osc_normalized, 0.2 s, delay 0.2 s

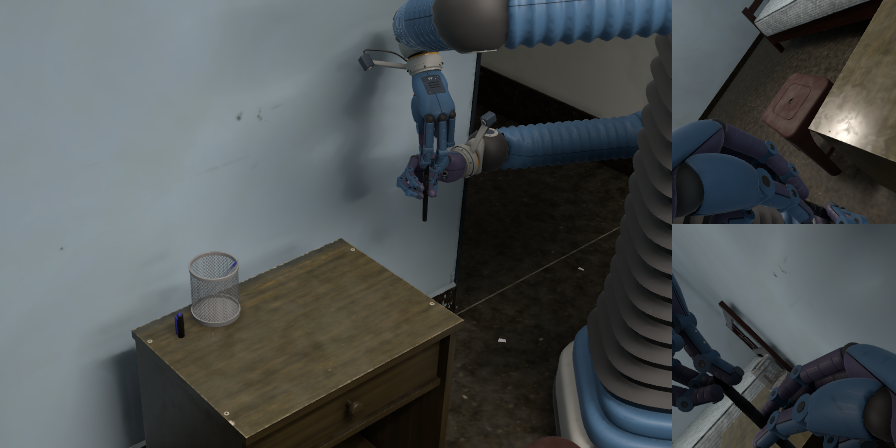R 589 -10 584, 9 100 1, 100 -9 0, 6, tips 15 31 144, 24 52 143, 6 52 142, -10 36 58. L 595 -11 651, -3 3 -100, 40 -92 -4, 3, tips 15 -34 144, 23 -53 142, 6 -52 142, -8 -32 71. Camera 628 1658 1560, 6 -84 -54, -100 -9 2

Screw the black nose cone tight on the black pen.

[0.000, 0.000, 0.000, 0.000, 0.000, 0.000, 1.00, 0.000, 0.000, 0.000, 0.000, 0.000, 0.000, 0.000, 0.000, 0.000, 0.000, 0.000, 0.000, 0.000, 0.000, 0.000, 0.000, 0.000, 0.000, 0.94, -0.006, 0.018, 0.002, -0.001, -0.014, 0.001, 0.000, 0.000, 0.000, 0.000, 0.000, 0.000]
